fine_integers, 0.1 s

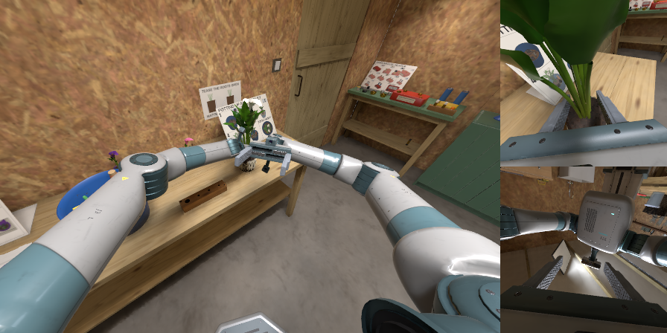R 431 -116 407, -80 47 38, -51 -86 0, 102. L 887 -186 128, 71 -43 -56, -52 -85 0, 63. Base. Camera 139 -21 676, 73 -17 -67, -23 -97 0
43074,-11567,40709,-14906,4128,22133,10167,88659,-18591,12838,24757,-6940,13182,6276,0,0,0

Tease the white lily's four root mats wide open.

43051,-11546,40715,-14911,4129,22130,9128,88619,-18542,12857,24756,-6936,13190,3856,0,-9,1
